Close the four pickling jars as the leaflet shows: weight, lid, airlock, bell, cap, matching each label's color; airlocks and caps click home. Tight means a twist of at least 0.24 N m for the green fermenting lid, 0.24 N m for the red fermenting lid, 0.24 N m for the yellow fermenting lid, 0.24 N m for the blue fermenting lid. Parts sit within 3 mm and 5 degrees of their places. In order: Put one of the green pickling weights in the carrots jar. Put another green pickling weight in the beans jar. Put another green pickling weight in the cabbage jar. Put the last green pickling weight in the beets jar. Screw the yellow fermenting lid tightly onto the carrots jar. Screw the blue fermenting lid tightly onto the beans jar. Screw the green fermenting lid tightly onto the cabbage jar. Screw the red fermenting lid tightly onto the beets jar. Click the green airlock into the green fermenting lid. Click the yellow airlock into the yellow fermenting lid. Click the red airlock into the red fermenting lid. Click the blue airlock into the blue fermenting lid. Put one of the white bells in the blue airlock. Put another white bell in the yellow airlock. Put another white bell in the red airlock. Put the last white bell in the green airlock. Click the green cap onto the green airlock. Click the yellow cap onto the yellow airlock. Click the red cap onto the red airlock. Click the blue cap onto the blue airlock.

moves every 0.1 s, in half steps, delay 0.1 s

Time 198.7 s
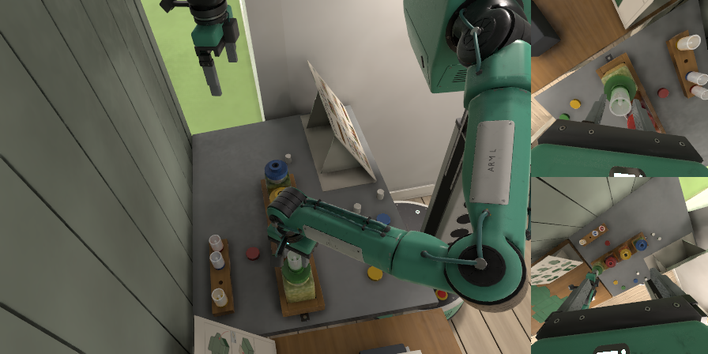C548 R464613424500600500522500598110e511554506 L491715369500600500416500554048e564634316

L500456502
L486436500
L468430499
L438466494
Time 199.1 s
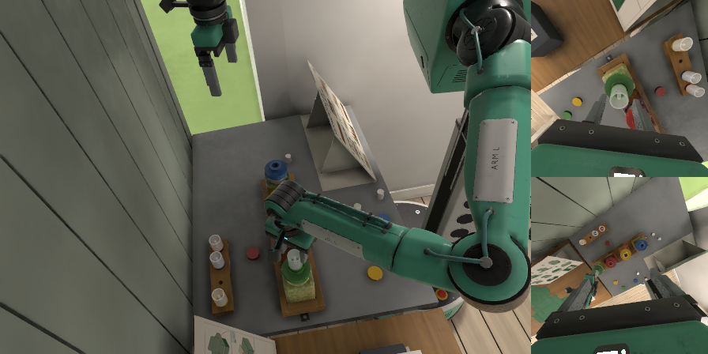C548 R464613424500600500522500598110e511554506 L488705369500600500416500554048e562631316

L408516489
L398552489
L400566489
L406572489
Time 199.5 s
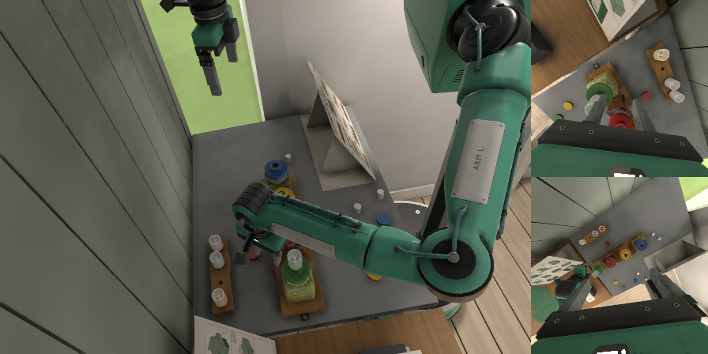C548 R463613424500600500522500598110e511554505 L469709367501600501416500554048e549640325

L408572489
L408572489
L408570489
L418566490
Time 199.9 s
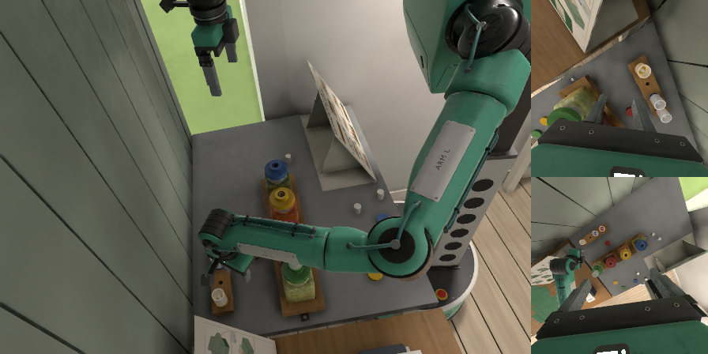C548 R464613424500600500522500598110e511554506 L448725364501600501416500554048e533649342

L432556492
L458542495
L486532498
L500518498
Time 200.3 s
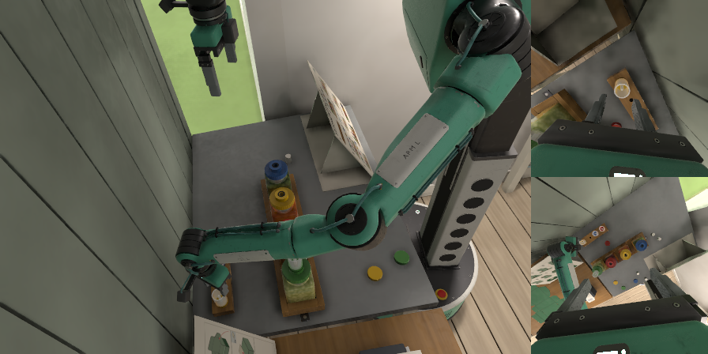C548 R463613424500600500522500598110e511554506 L434737363501600501416500554048e523652355

hold
hold
hold
L500514506
